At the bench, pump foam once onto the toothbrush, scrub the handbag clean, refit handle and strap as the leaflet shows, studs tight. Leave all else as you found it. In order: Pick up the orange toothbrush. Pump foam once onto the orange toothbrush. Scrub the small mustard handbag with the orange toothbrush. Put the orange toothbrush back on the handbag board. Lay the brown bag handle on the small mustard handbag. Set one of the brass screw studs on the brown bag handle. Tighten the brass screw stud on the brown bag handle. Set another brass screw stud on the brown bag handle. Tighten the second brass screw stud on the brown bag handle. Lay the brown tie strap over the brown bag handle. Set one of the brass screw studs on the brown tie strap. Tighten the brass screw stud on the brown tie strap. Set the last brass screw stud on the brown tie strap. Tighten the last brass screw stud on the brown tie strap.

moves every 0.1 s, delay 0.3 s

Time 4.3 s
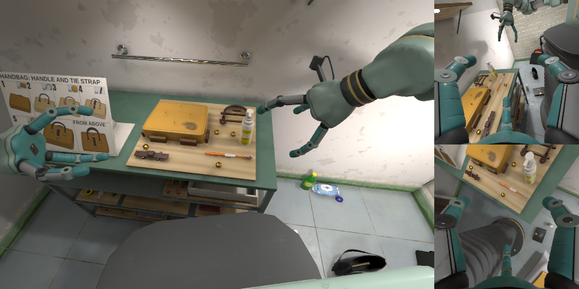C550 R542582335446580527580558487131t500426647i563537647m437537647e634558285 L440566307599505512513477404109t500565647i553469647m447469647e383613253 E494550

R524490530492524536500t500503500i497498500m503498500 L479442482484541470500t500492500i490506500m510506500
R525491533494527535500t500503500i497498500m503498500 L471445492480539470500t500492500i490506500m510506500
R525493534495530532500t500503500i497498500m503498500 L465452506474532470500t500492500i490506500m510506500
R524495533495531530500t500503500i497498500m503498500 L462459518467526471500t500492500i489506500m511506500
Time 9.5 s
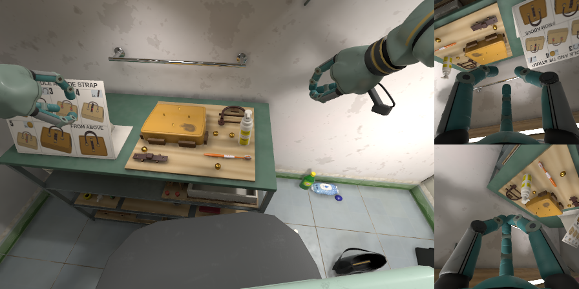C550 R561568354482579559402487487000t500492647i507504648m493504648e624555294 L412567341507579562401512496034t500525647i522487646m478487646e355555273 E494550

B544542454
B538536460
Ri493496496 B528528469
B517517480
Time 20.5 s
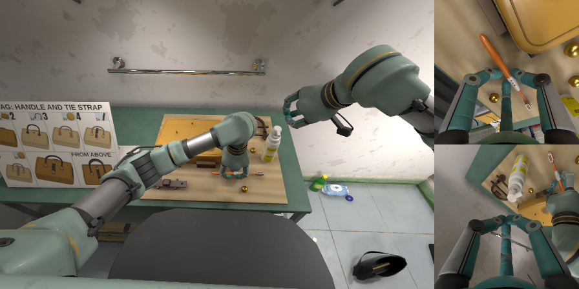C551 R551594351479582553405495470000t500491646i507503647m493503647e621575294 L514651336500600500503500600017t500517648i514491647m486491647e450608312 E503551

R496511505500507500500 L510446503500496500500t500490496i491507495m510507495e508455525
R496509504500506500500 L519442505500494500500m507507496e519450524
R497507504501505500500 L526446506500492500500i495506497m503507497e526453519
R497506502501504500500 L527454505500493500500i496506497e527459514
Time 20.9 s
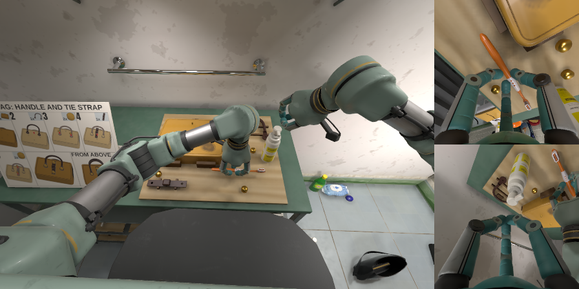C551 R547602352485582555402494481000t500491646i507503647m493503647e614580293 L512644336500600500504500600012t500516647i511492646m490492645e446600319 E503551

L519469503500495500500i494505497m505506497
R497502500500502500500 L510482501
hold
R498498500
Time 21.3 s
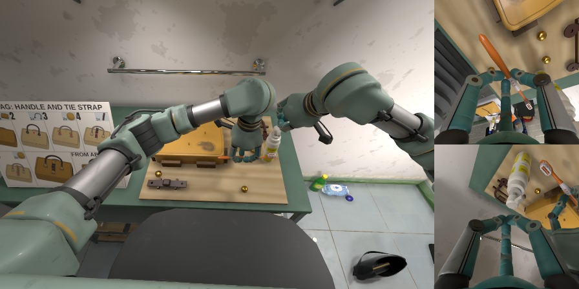C551 R546605354488582556401494487000t500491646i507503647m493503647e613582294 L520628337500600500497500600010t500516647i509493645m491493645e454586324 E503551

Li497506497
Rm505497497
hold
hold
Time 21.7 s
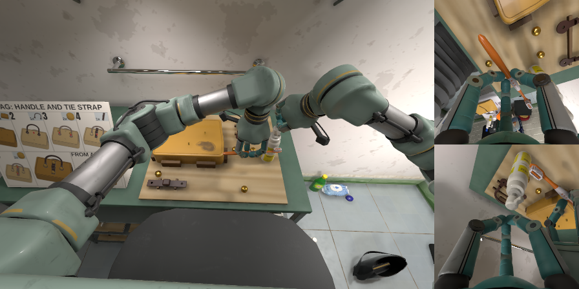C551 R548603356487582556401494486000t500491646i507503647m493503647e615579297 L524622339500600500493500600009t500516647i507492645m491493645e458581324 E503551

R499501499 L498499505503503499500
R500505500 L496499513506507497500
R500508500500500501500 L496499519507509497500
R500509500 L497499522506507497500
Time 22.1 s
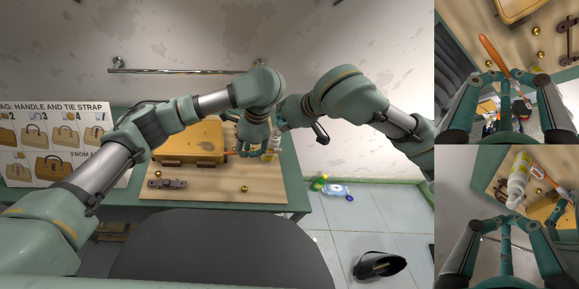C551 R548603356487582556401494486000t500491646i507503647m493503647e616579297 L524622339500600501494499600009t500516647i508493645m491493645e458581324 E503551

R499508499 L498499517504504498500
R499508499 L499499510
R499508499
R499508499
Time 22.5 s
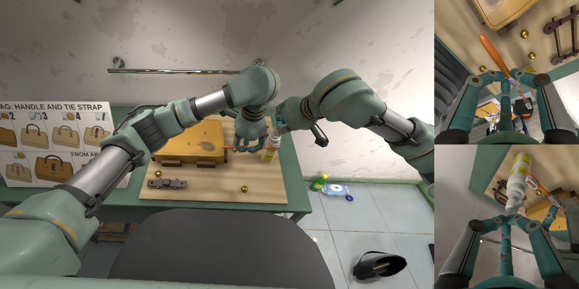C551 R546608355488582556401493488000t500491646i507503647m493503647e612584293 L521625344503600506503494600009t500516647i508493645m491493645e454587324 E503551

R499509499
R499509499
R499511499
R499512499m505497497
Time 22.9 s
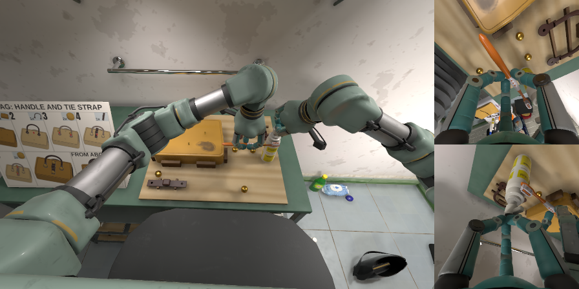C551 R549609356486582556401493486000t500491646i506503646m493503647e616584295 L523622347504600508502492600009t500516647i508493645m491493645e457585323 E503551

R499512499m505497497
R499512499i498496498m505497497
R499510499t500503498
hold
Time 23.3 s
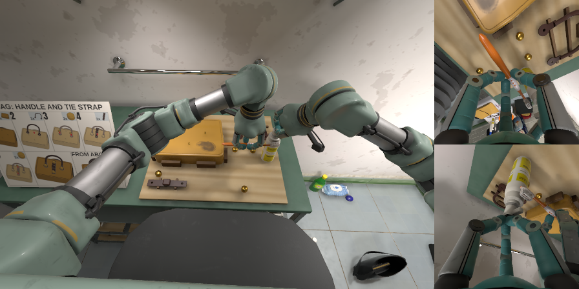C551 R546614355487581557401493488000t500491646i504503645m492502647e613589292 L521625346504600508504492600009t500516647i508493645m491493645e454588323 E503551

Rt500506497i497495498m510496495
Rt500509497i494494497m514494493
Ri493493497
Rm515494493
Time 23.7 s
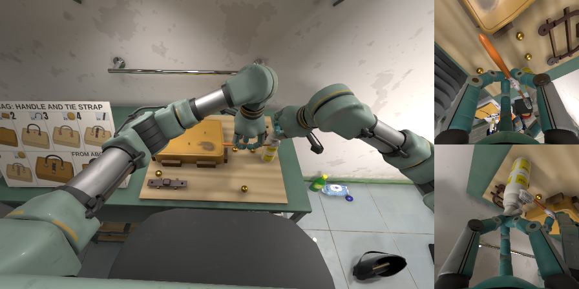C551 R546615355487581557401493488000t500491646i502503644m491502647e613589291 L521625346504600508504492600009t500516647i508493645m491493645e454588324 E503551

R498505499i494494497m514495493e497507499 L499499496
R499497499t500500498i502498499m506500496 L498498486
R499488499500500500500t500489499i514505501m494507498 L495497476500497497500e487504500
R499480499t500484500i520509502m487511499 L489491474500488489500e472511498
R498476499500500500500t500486501i522510504 L484486478499479480500
R496472498498500501500i522510504 L480481485497472473500
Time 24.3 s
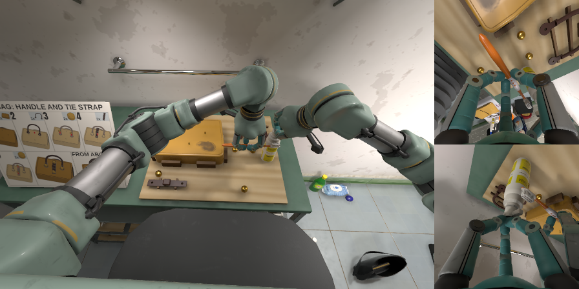C551 R547614355487581557401493488000t500491646i502503644m491502648e612590291 L521625345504600508504492600009t500516647i508493645m491493645e454588324 E503551

R493470498496501504500i517508503 L478479489495469470500
R491470498493503508500i505503501m499501500 L478479491492469469500
R488473497490504512500i497499500 L479479493490470469500e457538475
R486478496488505515500 L480480493487471469500e461540470
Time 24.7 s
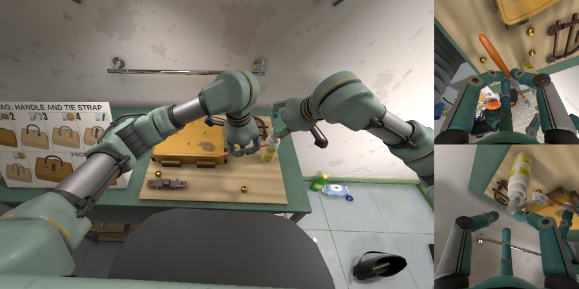C551 R548604356485582555401491487036t500475647i525514647m478512647e616581296 L518618338526596510475497597009t500516647i508493645m492493645e441592321 E503551

R484482496487505516500 L480480494485472468500e466541466
R484485496486506516500i498499500 L479480493483473468500e468540463
R483486496486506516500 L479480493482475468500e472540460
R484486496485506516500 L479480493480477468500
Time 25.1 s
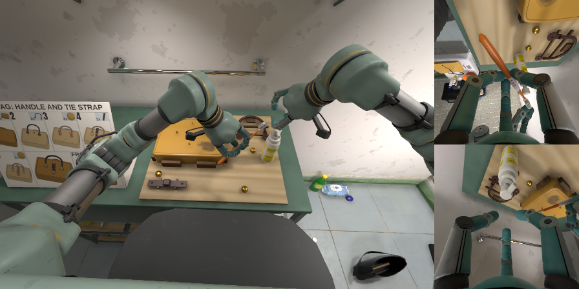C551 R543600354479585548402479494035t500475647i523513647m478512647e612578296 L512615335550586511452517586009t500516647i508493645m492493645e428603315 E503551

R483486495485506516500 L480481493478479468500
R484486496485506516500 L480481494476480467500
R484486496485506515500 L481481494475482467500e490534455
R484486496484506515500 L481481494473485467500e495533455
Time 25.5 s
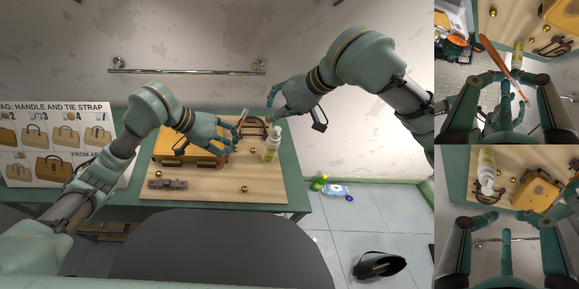C551 R537595352465587535409460507034t500475647i522513647m478512647e611575298 L505607333576563513444556561009t500516647i508493645m492493645e417618300 E503551

R484487496484506514500 L481481493472487467500e499530456
R484487496483506514500 L482481493471490467500e502527458
R484487496483505514500 L482481493471492467500e504524459
R484487496483505513500 L482481493470495467500e507522462
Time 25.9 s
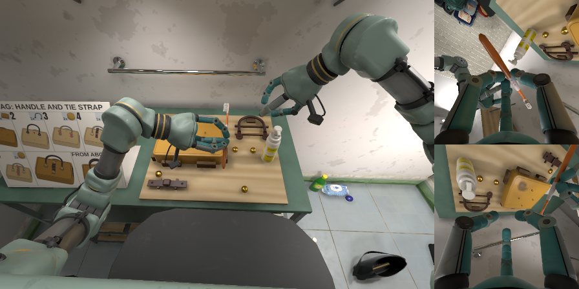C551 R532592351454585525416449519034t500475647i522513647m478512647e610573300 L501602332591540513458584534009t500516647i508493645m492493645e414626290 E503551

R485487495483505513500 L482481494470497467500e509520464
R484487495483505513500 L482481494469500467500e511517468
R484487495482505513500 L482481494470503467500e512516470
R484487496482505512500 L483481493470505467500e513514473
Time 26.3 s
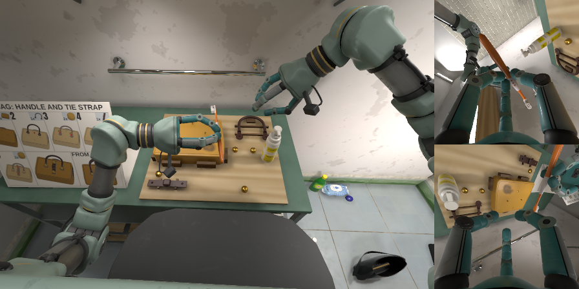C551 R526587350441580511427441535034t500475647i522513647m478512647e608572302 L495594330599507513494600497009t500516647i508493645m492493645e414636274 E503551

R485488496482505512500 L484481493470508468500e516512476
R485488496482504511500 L486480494471510468500e518511480
R485489496483504510500 L491477495473512469500e522509487
R487490496485503509500 L505472497477512473500e528508497
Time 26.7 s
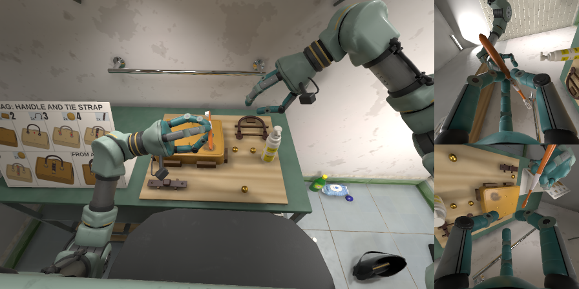C551 R521584348431572499438441551034t500475647i522513647m478512647e606572304 L489588328596476512527589463009t500516647i508493645m492493645e418641264 E503551

R489491497487502508500 L519468499482511478500
R492492497490502506500 L528469501489507486500
R494494498492501505500 L528475502
R496496498 L519484501
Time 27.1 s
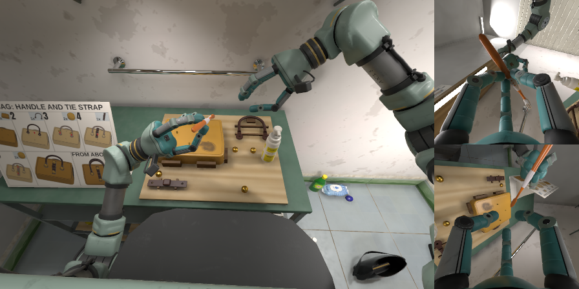C551 R517581348424565491445444562034t500475647i522513647m478512647e604573305 L488581327588453511543567439009t500516647i508493645m492493645e423643261 E503551

hold
hold
hold
hold
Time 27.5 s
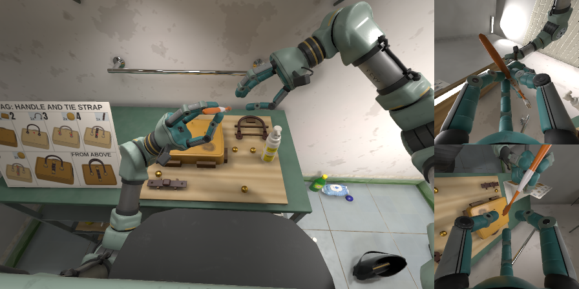C551 R515579347421559487449447567034t500475647i522513647m478512647e602573306 L495573328584446511546558433009t500516647i508493645m492493645e431643265 E503551

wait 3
L500499499
R500499498
L500500499
hold
hold
R499499499
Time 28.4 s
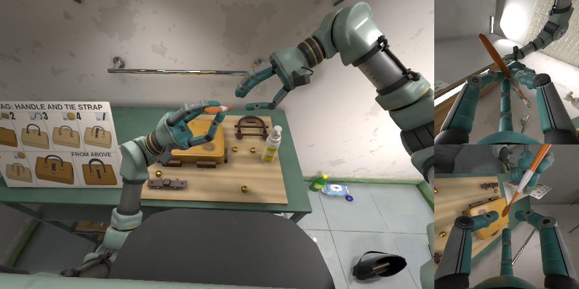C551 R515579347421559487449447568034t500475647i522513647m478512647e603573306 L496573328584446511546558433009t500516647i508493645m492493645e432643265 E503551

hold
R497500499
R492504499501500500500
R486508499502499501500
R481512498
R480512497
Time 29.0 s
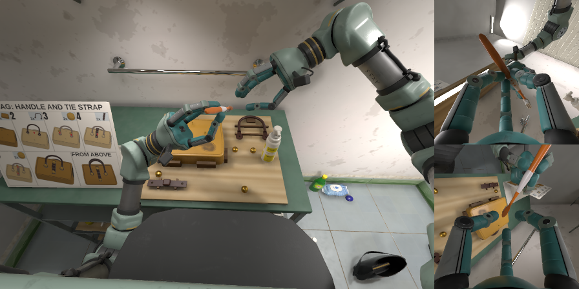C551 R515579347421559487449447568034t500475647i522513647m478512647e602574306 L496573328584446511546558433009t500516647i508493645m492493645e432643265 E503551

R481512496
R484510496
R489506497
R494502498
